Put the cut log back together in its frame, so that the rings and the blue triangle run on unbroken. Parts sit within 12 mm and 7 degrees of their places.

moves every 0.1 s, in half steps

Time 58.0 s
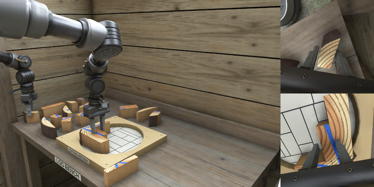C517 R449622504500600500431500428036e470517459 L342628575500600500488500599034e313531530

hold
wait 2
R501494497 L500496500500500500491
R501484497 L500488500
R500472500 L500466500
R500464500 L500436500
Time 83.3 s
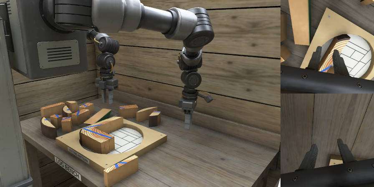C517 R551616501500600500463500407048e543508453 L455604551500600500587500451028e421509594

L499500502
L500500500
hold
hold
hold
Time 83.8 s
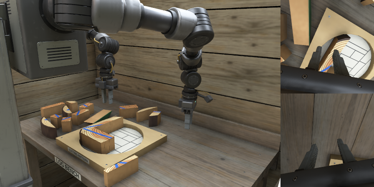C517 R551616501500600500463500407048e543508453 L456604551500600499587500452028e421509594

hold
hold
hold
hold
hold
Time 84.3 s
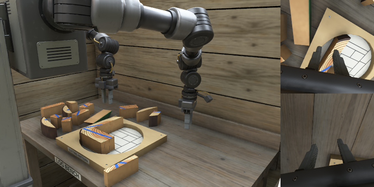C517 R551616501500600500463500407048e543508453 L455604551500600499587500452028e421509594

hold
hold
hold
hold
L498502506500500500540
L492506517500498500540
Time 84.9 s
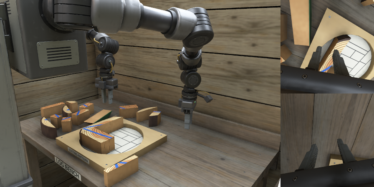C517 R551616501500600500463500407048e543508453 L455605552500600499588500452028e421509594

L481516543501496498540
L466526571501492498540
L454534596500490500540
L448538607500488500529
L450538604500488500500
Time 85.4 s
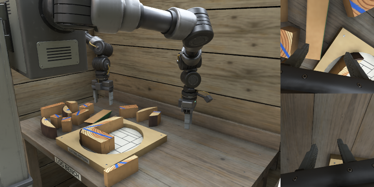C517 R551616501500600500463500407048e543508453 L446612571500600500591500458086e405511600

L457532591500490500500e432502517
L473522563500492500500
L484512536
hold
L497500503
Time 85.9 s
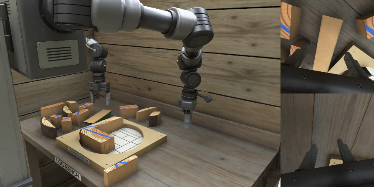C517 R551616501500600500463500407048e543508453 L441616582500600500593500462086e395512603

hold
hold
L500508500
L500522500
L498550499
L501574498
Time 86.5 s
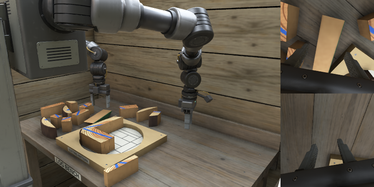C517 R551616501500600500463500407048e543508453 L441622582500600500593500462086e395514602

L500586497
L500582500
L498554499501498498500
L498528499501498498468
L500508500
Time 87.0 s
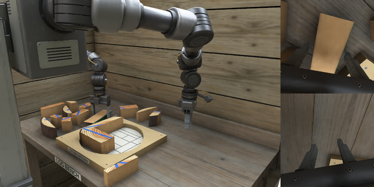C517 R551616501500600500463500407048e543508453 L441635582500600500593500463086e398525599

L500502500
hold
hold
hold
L500498500
L500492500
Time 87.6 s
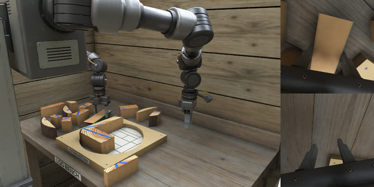C517 R551616501500600500463500407048e543508453 L441636582500600500593500463062e397525598

L500480500502500501490
L500450500e497462513
L501420498
L503398497498496499500
R498498499 L506396489496490499500
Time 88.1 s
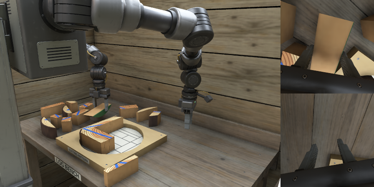C517 R551616501500600500463500407048e543508453 L441623582500600501593500464062e396516601

R500492500 L518414471491468495500
R500480500 L532440451485446493500
R500452500 L547464432478424492500e506500499
R500420500 L557474420471410492500e508512496
R500392500 L561478411467404494500e511520493
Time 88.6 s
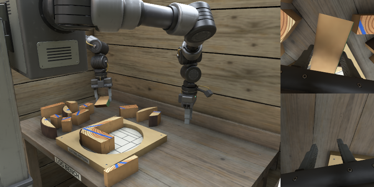C517 R551608502500600500463500407048e545502451 L449609570508599489599493510062e395512603

R496384499502498501500 L559478411464402497500e510528490
R479396504506488505500 L559478411460404501500e510530490
R457420509514476511500 L560478412458402505500e512534489
R422452517529454518500 L560478412455404508500e513536487
R393476522544438522500 L561476411452406512500
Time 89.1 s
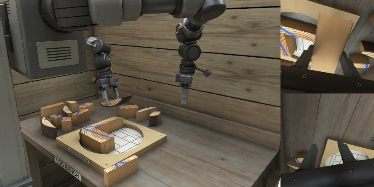C517 R544586503494599509477507403048e549488443 L463604550523593471562509578062e398519600

R370492524555426521500 L560476412449410516500
R361494527562424519500 L561474411447412519500
R358492530568426514500 L560476412444414522500
R364492529571432508500e509564438 L558476415442416525500
R383492524564444503500e504562454 L558478418440422526500
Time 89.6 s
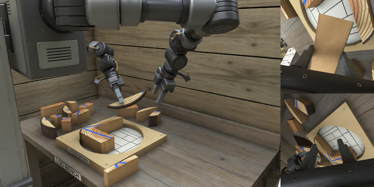C517 R513584509466584543529553420048e553498426 L478599529537581454493551586062e402530595

R411494518553458501500e499554469 L553478425443432526500
R444498512536474500500 L539482442455448521500
R472500506 L527486460470466515500
R490500502506496499500 L512494482484482507500
hold
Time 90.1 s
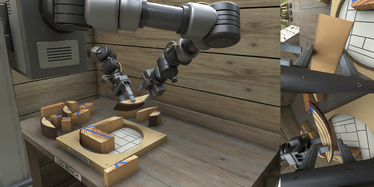C517 R500583512456571555543570443048e553506422 L487595517544571445457570557062e405539590

hold
hold
L498500499
hold
hold
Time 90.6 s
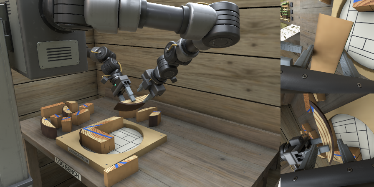C517 R500583512455571555543570444048e553506422 L487595517545570445455571554062e405539590

hold
R497502500
R495506503 L500498500
R490514510
R486522517
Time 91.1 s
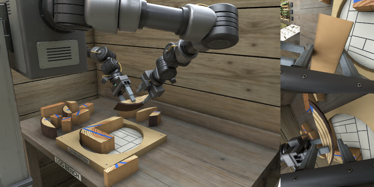C517 R499585513455571554543570444048e553507423 L487595516545571445455571554062e405539590

R482528522
R482528522
R486522517
R491514511
hold
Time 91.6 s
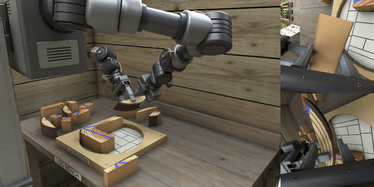C517 R496590517455571554544570444048e551512429 L487595517545571445455571554062e405539590

R497502500502500501479
hold
hold
hold
L500500500500500500514
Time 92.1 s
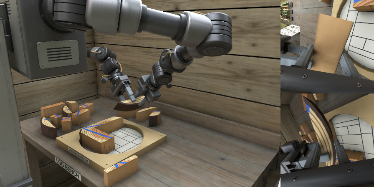C517 R495590517455570555543571444034e551512428 L487595516545571445455571554062e405539590

hold
R500500500500500500490
hold
L497498500
L493492505
L489484514
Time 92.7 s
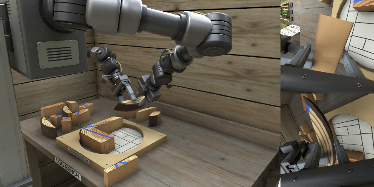C517 R495591517455571555543571444033e551512429 L487595517545571445455571554076e405539590

L479468527
L469458539503500503500e472456531
R500500500497500497500 L460466553509500505500
R501504498492500494500 L456488565516500513500
R501512496481500485500 L446514583527500521500
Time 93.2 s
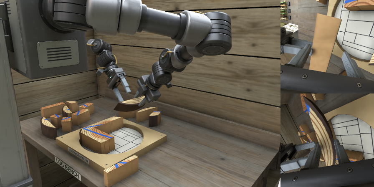C517 R496591517456572553544569443033e551511430 L479588527542575449453566558076e399530596

R503522493469500475500 L440530600536500529500
R506530492458500466500e476444606 L430540613542500534500
R508534491452500461500e459440631 L428542619544500535500
R509534489449500459500e440442645 L425542622544500538500
R510530488449500459500 L426540620545500536500e523460506
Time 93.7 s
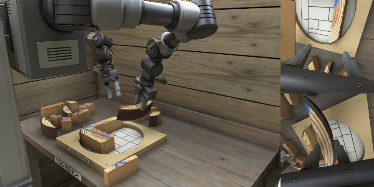C517 R497598515478594526558534426033e544500454 L463597552520595476440532573076e399519600

R512524489456500462500 L432534607541502533500e527456504
R509518489464500468500 L443528590534502528500e530450504
R506510492477500481500 L461518561523500519500e527458501
R504504495488500490500 L481510533514500511500e521474499
R503500497 L493504512e511488499
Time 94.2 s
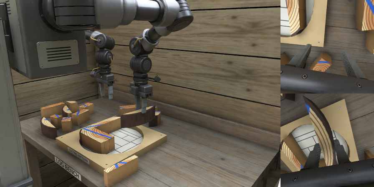C517 R499602513499600500562501421033e530496474 L451603571501600499437502578076e404510601

L499500502503500503500
hold
hold
L500500500
hold
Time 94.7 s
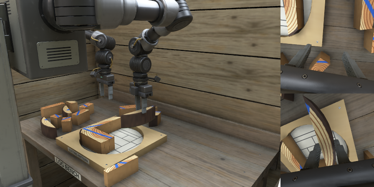C517 R499602513500600500562500421033e530496474 L451603571500600500437500578076e405509601

hold
R498500499500494500500 L502502501
R495500496500484500500 L503502505
R487500494500462500500 L507506516
R479500491500438500500 L512510527
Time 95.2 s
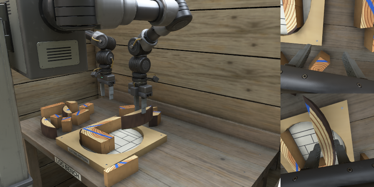C517 R497602512500600500573500432033e529496475 L452603573500600500437500578076e405510601

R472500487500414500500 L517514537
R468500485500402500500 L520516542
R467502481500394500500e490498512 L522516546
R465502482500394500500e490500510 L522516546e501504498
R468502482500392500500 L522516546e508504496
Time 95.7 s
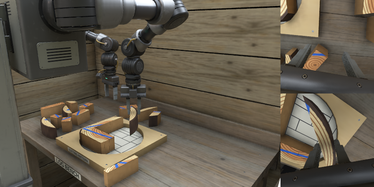C517 R490603509500600500600500507033e526494478 L457607583500600500437500578076e406511600

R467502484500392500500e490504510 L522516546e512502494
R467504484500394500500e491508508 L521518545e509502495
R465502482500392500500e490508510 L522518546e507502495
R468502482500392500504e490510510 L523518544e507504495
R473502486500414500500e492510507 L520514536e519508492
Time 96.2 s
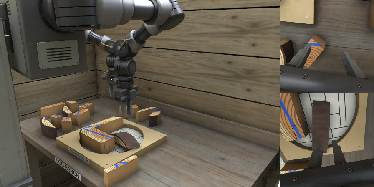C517 R482604505500600500558500581024e524495481 L462612594500600500437500578076e409512599

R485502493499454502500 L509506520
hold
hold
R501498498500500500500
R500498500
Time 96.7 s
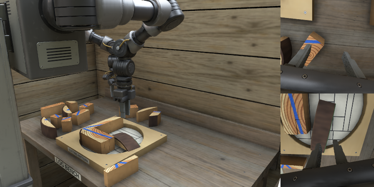C517 R481604504500600500548500588028e523496481 L463612596500600500437500578076e410513598

hold
R500500500
hold
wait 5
R501490498500500500522 L501500496500506500503
R501478498500502500500 L503500487500516500500
